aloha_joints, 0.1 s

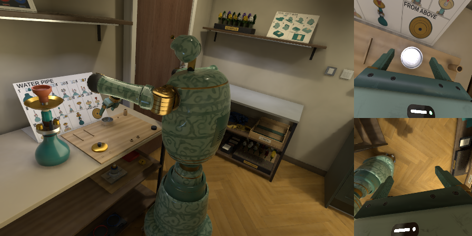R joints 92 15 87 122 52 122 2, 192 -568 174, 0 0 -100, 0 -100 0, 110. L joints 106 22 -115 94 81 -73 110, 604 108 105, 50 5 -87, 9 -100 0, 93. Torso joints 274. Base. Camera -384 918 716, 44 -78 -44, -83 -54 13
[1.843, 0.392, -2.013, 1.643, 1.419, -1.283, 1.918, 0.84, 1.607, 0.254, 1.519, 2.124, 0.910, 2.125, 0.042, 1.00, 0.274, 0.000, 0.000, 0.000]

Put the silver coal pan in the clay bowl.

[1.775, 0.370, -2.024, 1.598, 1.346, -1.244, 1.922, 0.84, 1.609, 0.255, 1.518, 2.124, 0.908, 2.125, 0.040, 1.00, 0.274, 0.000, 0.000, 0.000]
